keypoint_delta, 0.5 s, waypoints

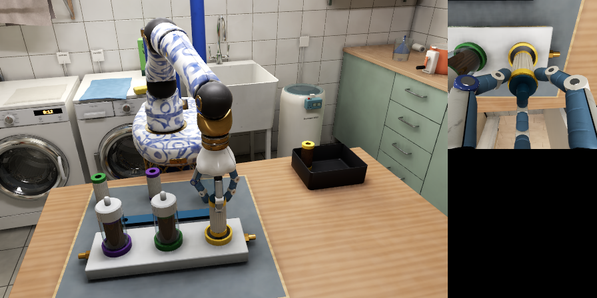R -26 488 654, -1 100 -1, 92 0 -39, 36, tips 0 -26 146, 24 13 146, -21 12 145. Base. Camera 1507, -1 47 88, 100 2 0

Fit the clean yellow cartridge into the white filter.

R500517500514499493487499505t500512495i484488491m513493494 B500500500
